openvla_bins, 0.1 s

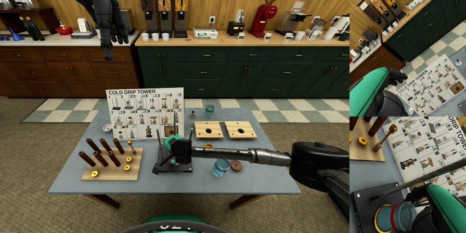R -2 169 602, 21 59 78, -56 -58 59, 51, tips 15 13 124, 24 80 126, 6 79 125, -11 43 56, -22 42 51. L -143 -174 309, -1 70 72, 0 72 -70, 96, tips 15 12 123, 21 -106 124, 4 -106 125, -13 -107 122, -28 -104 102. Base. Head 0 43. Camera 1389, 0 -70 -72

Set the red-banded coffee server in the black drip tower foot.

128 129 129 128 128 128 96 128 128 128 128 128 128 128 128 128 128 128 128 128 128 128 128 128 128 128 128 128 255 128 128 128 128 128 128 128 128 128 128 128 128 128 128 128 128 128 128 128 128
